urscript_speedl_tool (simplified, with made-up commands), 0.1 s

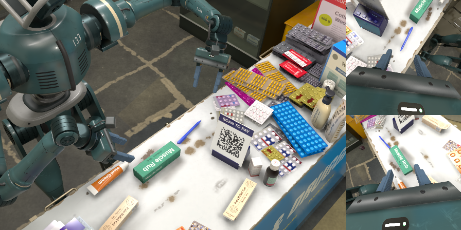R -107 901 704, 65 70 28, 40 0 -92, 57. L 138 913 990, -19 84 -50, -92 2 38, 60. Base. Camera 1955, 2 73 68, 100 -3 0

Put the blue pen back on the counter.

right: speedl(in_tool([-0.008, 0.009, -0.023, 0.00, 0.00, 0.00]), a=5)
right: rq_move(124)
left: speedl(in_tool([0.000, 0.000, 0.000, 0.00, 0.00, 0.00]), a=5)
left: rq_move(116)
set_base([0.000, 0.000, 0.00])
